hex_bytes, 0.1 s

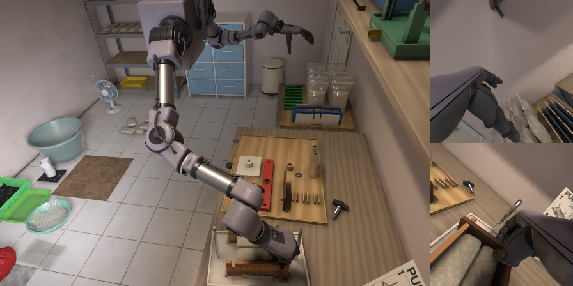R 127 775 463, 4 100 3, 100 -4 -4, 19, tips 15 30 124, 22 64 125, 5 64 125, -11 41 64, -27 37 58. L 395 525 1448, 42 90 -9, -88 43 20, 96, tips 15 12 123, 26 -105 124, 5 -106 125, -16 -106 122, -40 -102 103. Base. Camera 872, -5 61 79, 100 8 0

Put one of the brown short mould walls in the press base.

800800800800800800CD48008008008008008008008008008037F180D800800800800800800800800800000800800800800800800800800800800800800800800800800800800
